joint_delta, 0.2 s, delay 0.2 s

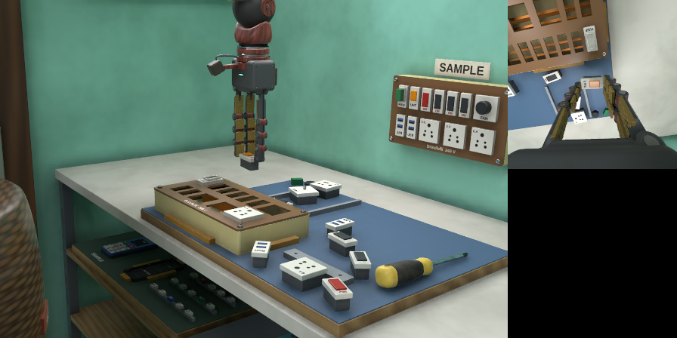R joints -29 22 29 80 0 48 13, 582 305 125, 1 1 -100, -27 96 1, 47. Torso joints 218. Camera 304 -818 380, 24 94 -25, 97 -24 2

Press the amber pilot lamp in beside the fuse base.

R507429530582498460963491
